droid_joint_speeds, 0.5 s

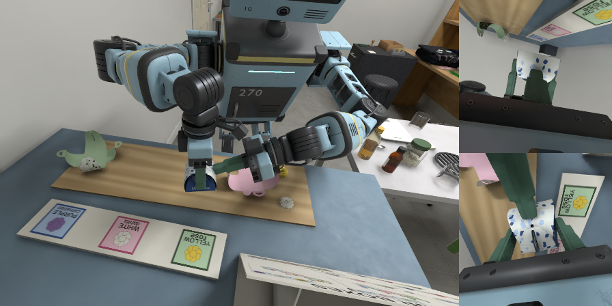R joints 134 45 -96 92 -80 95 -43, 549 -263 155, 0 -1 -100, 100 0 0, 67. L joints 107 4 -79 71 118 -35 -46, 549 -220 166, 0 -94 -34, 100 0 1, 0. Torso joints 382. Base. Camera 923 -263 534, -75 14 -64, 12 99 7

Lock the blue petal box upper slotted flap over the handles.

[0.00, 0.00, 0.00, 0.00, 0.00, 0.00, 0.00, 0.42, 0.00, 0.10, 0.01, 0.09, 0.01, -0.01, 0.00, 1.00, 0.000, 0.000, 0.000, 0.000]
